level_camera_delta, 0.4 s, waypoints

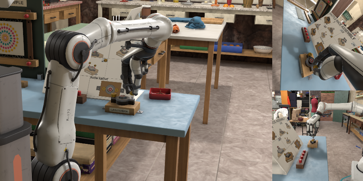R -1 442 1500, 2 100 0, -52 1 86, 10, tips 21 51 177, 34 82 178, 9 82 178, -14 61 80, -31 59 72. Base. Camera 1334, 1 29 96, 100 -3 0

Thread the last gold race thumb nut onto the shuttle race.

R498501499499498502490t501516495i498492497m500494497r500501499l501500500 B500500500
